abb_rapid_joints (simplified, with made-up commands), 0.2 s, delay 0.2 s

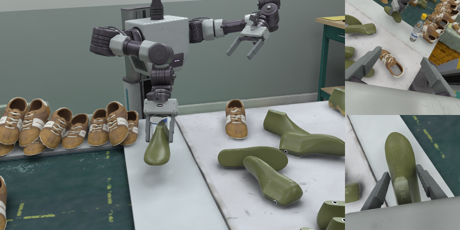R joints 107 42 -114 86 -75 -24 -5, 654 -413 101, 45 -42 -79, -68 -73 0, 66. L joints 98 46 -67 98 -66 35 -108, 525 77 292, 4 -80 -59, -100 -2 -3, 104. Torso joints 645. Camera 1683 -1073 644, -77 54 -35, 58 81 -4
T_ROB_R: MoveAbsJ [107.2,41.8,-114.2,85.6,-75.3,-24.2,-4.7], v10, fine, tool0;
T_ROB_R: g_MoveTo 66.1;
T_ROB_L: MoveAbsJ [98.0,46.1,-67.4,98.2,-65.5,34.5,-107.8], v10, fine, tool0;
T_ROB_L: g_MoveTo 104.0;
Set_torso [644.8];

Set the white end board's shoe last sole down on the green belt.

T_ROB_R: MoveAbsJ [108.3,41.4,-115.1,86.0,-75.4,-23.8,-4.0], v30, fine, tool0;
T_ROB_R: g_MoveTo 56.4;
T_ROB_L: MoveAbsJ [98.1,46.1,-67.3,98.2,-65.6,34.6,-107.7], v10, fine, tool0;
Set_torso [643.6];
